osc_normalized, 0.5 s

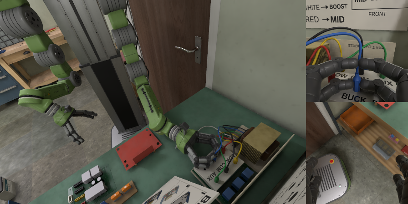R 364 -105 53, 18 52 -83, 92 -38 -4, 126, tips 18 -74 147, 18 74 147, -18 74 147, -18 -74 147. L 700 376 68, 83 56 0, 56 -83 0, 0, tips 19 8 129, 18 -6 130, -18 -11 129, -18 12 129. Base. Camera 889 209 560, -74 4 -67, 23 95 -19

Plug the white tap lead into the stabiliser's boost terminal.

[-0.001, 0.002, 0.000, 0.000, 0.000, 0.000, -1.00, 0.000, 0.000, 0.000, 0.000, 0.000, 0.000, 0.000, 0.000, 0.000, 0.000, 0.000, 0.000, -0.242, -0.106, 0.139, -0.140, 0.180, 0.100, 0.66, 0.000, 0.045, 0.016, 0.000, -0.063, 0.020, 0.000, -0.049, 0.023, 0.000, 0.049, 0.025, 0.000, 0.000, 0.000]
